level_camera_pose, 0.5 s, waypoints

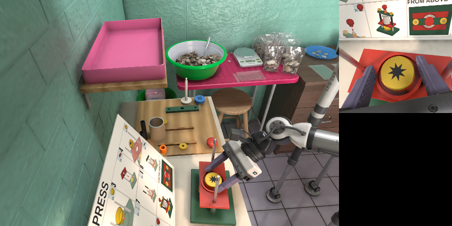R 102 577 371, -75 63 -21, -26 1 96, 60. Base. Camera 678, -3 65 76, 100 5 0
R525644343425563479474501596060 B500500500

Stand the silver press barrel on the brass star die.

R520621342425564483478500598060
